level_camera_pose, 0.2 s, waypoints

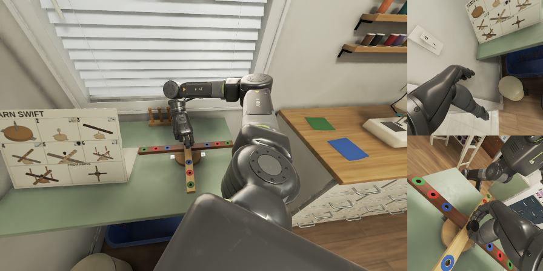R -55 465 445, 1 100 0, 33 0 -94, 25, tips 16 27 124, 24 67 125, 6 68 125, -10 42 56, -22 42 51. L -482 344 -167, 0 100 0, 61 0 -79, 96, tips 15 12 123, 21 -106 124, 4 -106 125, -13 -107 122, -28 -104 102. Base. Head -62 43. Camera 1386, 3 69 72, 100 -4 0
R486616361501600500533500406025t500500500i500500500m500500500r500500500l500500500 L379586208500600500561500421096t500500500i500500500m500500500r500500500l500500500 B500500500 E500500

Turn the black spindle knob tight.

R486616361500600500483500401010t500525492i498488497m500486495r500501499
